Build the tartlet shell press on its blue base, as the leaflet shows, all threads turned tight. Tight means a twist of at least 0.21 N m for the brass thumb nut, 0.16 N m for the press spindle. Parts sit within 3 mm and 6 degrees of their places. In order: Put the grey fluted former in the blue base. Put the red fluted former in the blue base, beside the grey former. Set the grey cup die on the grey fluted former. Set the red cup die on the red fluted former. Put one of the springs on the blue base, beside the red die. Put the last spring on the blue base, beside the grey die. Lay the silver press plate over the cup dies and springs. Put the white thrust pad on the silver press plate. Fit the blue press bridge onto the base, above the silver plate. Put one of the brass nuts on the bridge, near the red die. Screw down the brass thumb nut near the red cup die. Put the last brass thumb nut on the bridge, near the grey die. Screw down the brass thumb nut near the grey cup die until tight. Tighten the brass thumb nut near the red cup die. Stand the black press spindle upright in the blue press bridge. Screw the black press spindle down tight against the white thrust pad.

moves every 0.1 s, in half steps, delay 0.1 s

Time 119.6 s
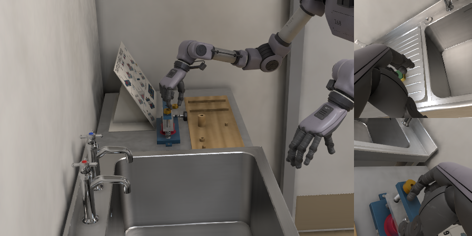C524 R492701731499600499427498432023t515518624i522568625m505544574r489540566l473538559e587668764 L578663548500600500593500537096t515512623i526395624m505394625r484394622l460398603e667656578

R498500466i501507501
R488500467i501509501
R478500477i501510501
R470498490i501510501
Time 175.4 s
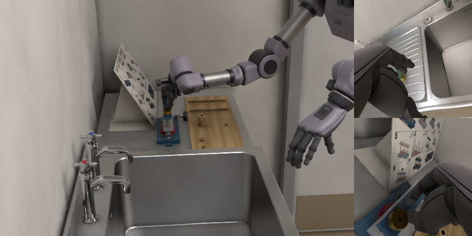C524 R485701728498600506468493595004t511537620i522568627m505544572r489540564l473538558e574659720 L578663548500600500593500537096t515512623i526395624m505394625r484394622l460398603e667656578

Rt504470503l500500501
Rt506468504
Rt508466503
Rt510465503
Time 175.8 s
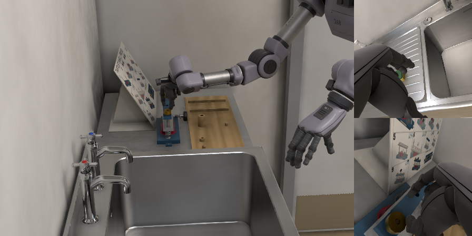C524 R485701729498600507468493594016t510530621i523577626m505544574r489540566l473537559e574659720 L578663549500600500593500537096t515512623i526395624m505394625r484394622l460398603e667656578

Rt511464502
Rt512463501
Rt513461499
Rt514460498
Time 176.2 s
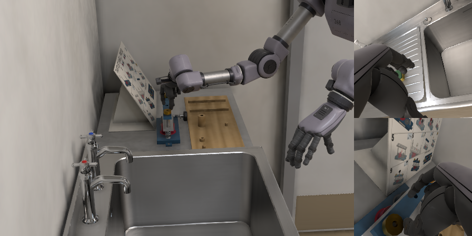C524 R485700730498600507468493594020t512526623i523578626m505544574r489540566l473537559e574659720 L578663549500600500593500537096t515512623i526395624m505394625r484394622l460398603e667656578

Rt513459497
Rt513459497
R499514453490488498500t513462497
R498514429484474498500t513465498
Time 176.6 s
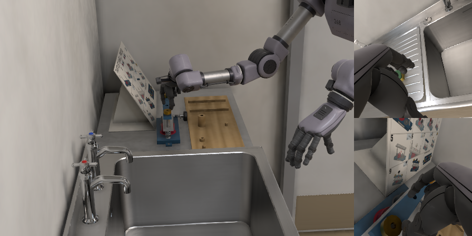C524 R485700730499600507467493594023t512523624i523578626m505544574r489540566l473537559e575660721 L578663549500600500593500537096t515512623i526395624m505394625r484394622l460398603e667656578

R498514429487456498500t515467498
R498508466497440500500t505496499
R499502504501432501500t493519502
R497500508500428500500t491522502
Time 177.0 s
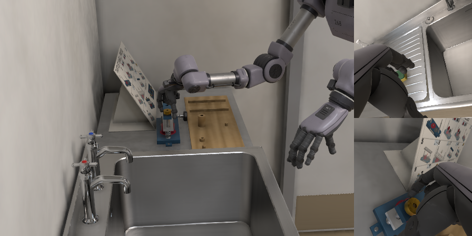C524 R485702719499600500439500579054t525492623i523578626m505544574r489540566l473537559e580663719 L578662547500600500593500538096t515512623i526395624m505394625r484394622l460398603e667656578

R497500500499428501500t493516501
R499500501499428501500t497508500
R500500503500428500500
R499498501500428500500
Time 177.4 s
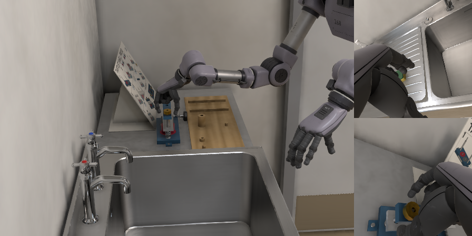C524 R485702720499600500407499536032t515514625i523578626m505544574r489540566l473537559e586670729 L578662548500600500593500538096t515512623i526395624m505394625r484394622l460398603e667656578

R497500500499432501500
R497500500499440501500
R499500501499462499500
R499498501499486499500
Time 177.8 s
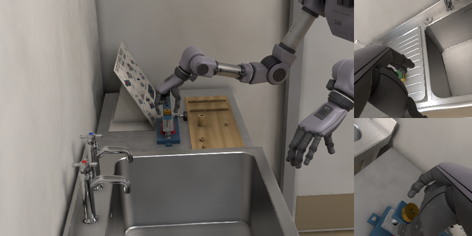C524 R484702721499600500402499483030t515515625i523578626m505544574r489540566l473537559e586671741 L578663548500600500593500538096t515512623i526395624m505394625r484394622l460398603e667656578

hold
hold
R500502500500500500500
hold
R501500501
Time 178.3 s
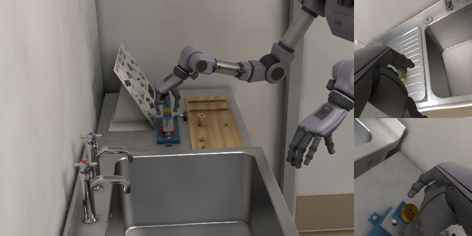C524 R484702721499600499402499480030t515515625i523578626m505544574r489540566l473537559e586671741 L578663548500600500593500538096t515512623i526395624m505394625r484394622l460398603e667656578

R500500508
R498500513
R500500508
hold
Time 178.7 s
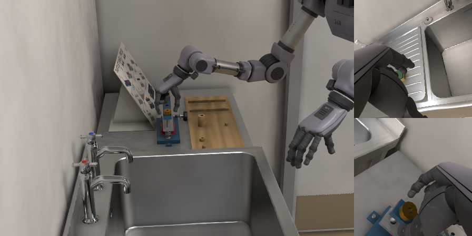C524 R484702722499600499402499480030t515515625i523578626m505544574r489540566l473537559e586671743 L578663548500600500593500537096t515512623i526395624m505394625r484394622l460398603e667656578

hold
hold
Ri500496500
R500500500t500503500i500494500
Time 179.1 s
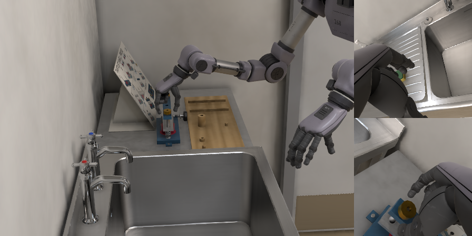C524 R484702722499600499402499480030t515515625i523577626m505544574r489540566l473537559e586671743 L578663548500600500593500538096t515512623i526395624m505394625r484394622l460398603e667656578

Ri500494500
Rt500504500i500493500
Rt500504500i500493500
Rt500505500i500493500
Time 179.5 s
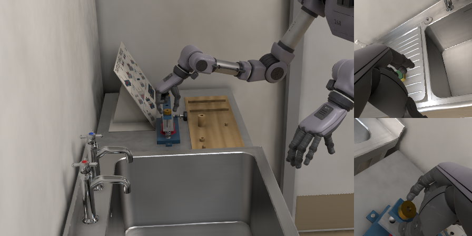C524 R484702722499600499402499480021t515519625i522568626m505544574r489540566l473537559e586671743 L578663548500600500593500538096t515512623i526395624m505394625r484394622l460398603e667656578

Rt500505500i500493500
Rt500505500i500498499
Rt500505500
Rt500505500
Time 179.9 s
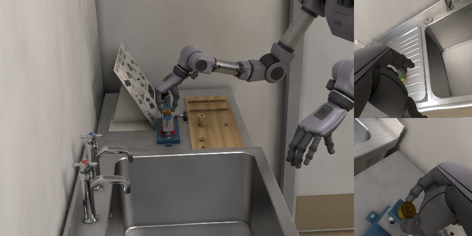C524 R484702722499600499402499480015t515525625i522566626m505544574r489540566l473537559e586671743 L578663548500600500593500538096t515512623i526395624m505394625r484394622l460398603e667656578

Rt501509498i499486497m500500499r500500499
Rt502523492i498471489m500500497r500500497l500500498
Rt503532487i497464483
Rt505535485i497463480m500500497r500500497l500500497
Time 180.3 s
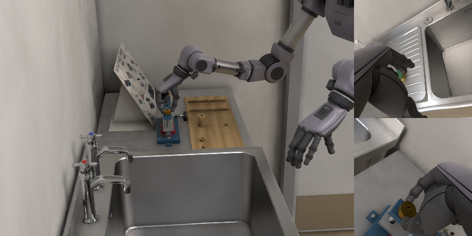C524 R484702722499600499402499480011t513527624i522564626m505544572r489540564l473538558e586671743 L578662548500600500593500538096t515512623i526395624m505394625r484394622l460398603e667656578

Rt507538483i497460477m500500497r500500497
Rt508541480i496457473m500500497r500500497l500500498
Rm500500497r500500497l500500498
Rm500500497r500501497l500500498
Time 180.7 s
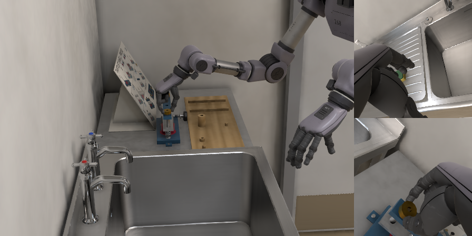C524 R484702722499600499402499480010t512529624i522564626m505544569r489540561l473538556e586671743 L578662548500600500593500538096t515512623i526395624m505394625r484394622l460398603e667656578

Rm500500497l500501498
R500500503500504500500
R500498503500514500500t510539480m500500497r500501498l500501498
R500498503500524500500
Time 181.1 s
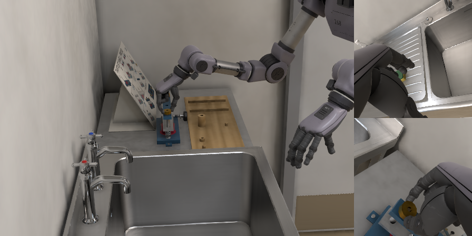C524 R484702722499600499401499485009t511529623i522564626m505544565r488541558l473539553e586671742 L578662548500600500593500538096t515512623i526395624m505394625r484394622l460398603e667656578

R500498503500530500500
R500498503501532499500t513539480m500501499r500501499l500501499
R499498504501534499500
R500498506501534499500
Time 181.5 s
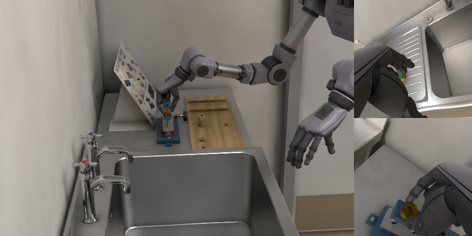C524 R484702722499600498400499507009t507530623i522563626m505545563r488543556l472539552e587671737 L578662547500600500593500538096t515512623i526395624m505394625r484394622l460398603e667656578

R500500503500494500500
Rt518539480l500501499
hold
hold
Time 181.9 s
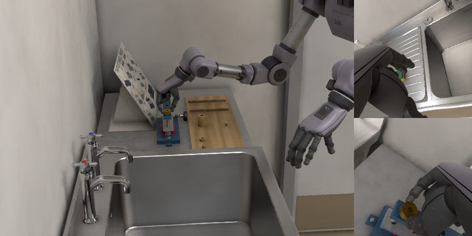C524 R484702722499600498400499504010t508530623i522563625m505545563r488543556l472540551e587671738 L578662548500600500593500538096t515512623i526395624m505394625r484394622l460398603e667656578

Rt517540480
Rt514531488i497466483
Rt505511497i499487496
Rt499500500i500501500
Rt500500499
Rt501500500i500501500
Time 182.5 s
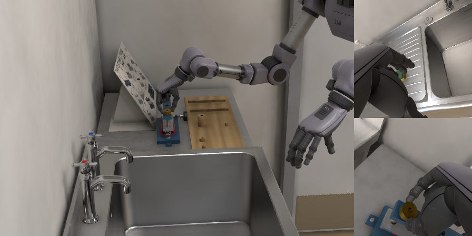C524 R484702722499600498400499504013t507527623i522566626m505545563r488543556l472541551e587671738 L578662548500600500593500538096t515512623i526395624m505394625r484394622l460398603e667656578

R501498501t501500500
R500492500t500498500i500501500
R500482500t502493500i500505499m500499503r500499503l500499503
R501470501500502500500t505491501i501510499m500500506r500498506l501498505
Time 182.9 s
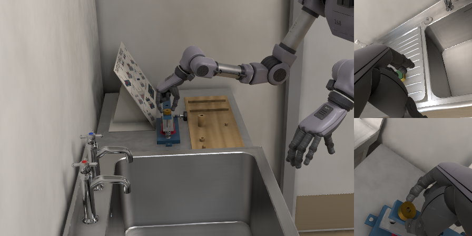C524 R484701722499600498400499505015t508526623i522567626m505545563r488543556l472540551e587671738 L578663548500600500593500537096t515512623i526395624m505394625r484394622l460398603e667656578

R504462510497510503500t505490501i501512500m500500506r500497507l501497505
R510462521491520506500t504491501i501510500m500500506r500499506l500498505
R515478533489526505500i500505500m500499505r500500504l500499504
R515496538487530507500t502496500i500501500m500499504
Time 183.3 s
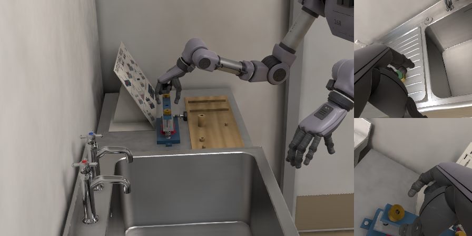C524 R486693726495600493402496518034t514514624i524581625m505544571r489540564l473537558e588672741 L578663548500600500593500537096t515512623i526395624m505394625r484394622l460398603e667656578

R515506538486534508500t501499500
R516508537486534508500r500500501
R518506538487534510500m500500501
R515506538487532510500
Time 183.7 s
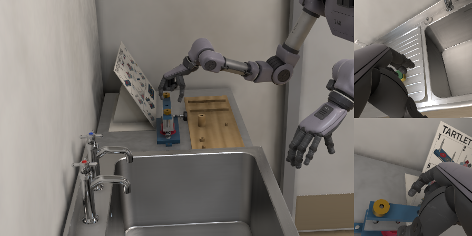C524 R489694734486598485410493543034t515512624i524580626m505543574r489540566l473537559e594675748 L578663548500600500593500538096t515512623i526395624m505394625r484394622l460398603e667656578

R516508540486532508500
R518506538487534507500
R518506538487534507500
R515506536486532508500
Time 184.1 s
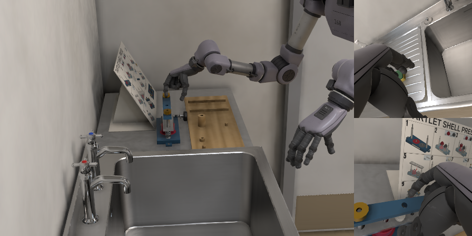C524 R493695743475595480424494565034t515512624i523580626m505543574r489540566l473537559e600676754 L578663548500600500593500538096t515512623i526395624m505394625r484394622l460398603e667656578

R516508537486534508500
R518508538487534510500
R515506536487532510500
R516506537486534508500
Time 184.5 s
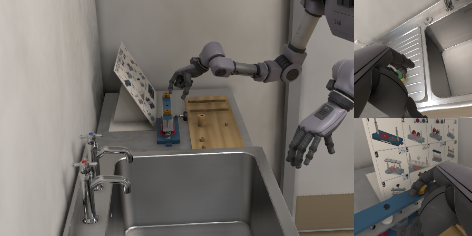C524 R496697751463590478443497582034t515512624i523580626m505543574r489540566l473537559e605677760 L578663548500600500593500537096t515512623i526395624m505394625r484394622l460398603e667656578

R516506537487534507500
R516508537487534507500
R516508534486532508500
R516508537486534508500
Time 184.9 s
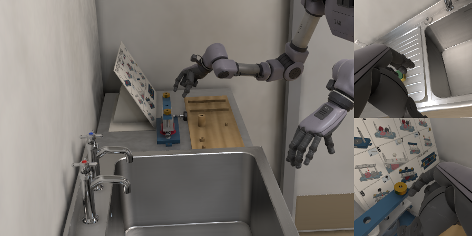C524 R498698758454586479463503593034t515512624i523580626m505543574r489540566l473537559e607677764 L578662548500600500593500538096t515512623i526395624m505394625r484394622l460398603e667656578

R516506537487534510500
R516508534487534510500
R518522536487534507500
R515540536487530507500
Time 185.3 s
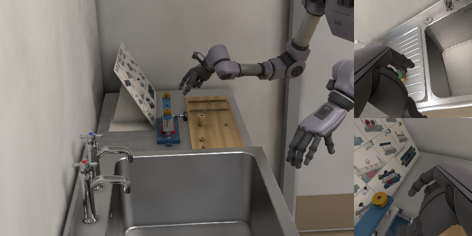C524 R502699766443580483488512599034t515512624i523580626m505543574r489540566l473537559e610676768 L578663548500600500593500538096t515512623i526395624m505394625r484394622l460398603e667656578

R511564526490524507500
R507578513494514503500
R504568504
R501544501
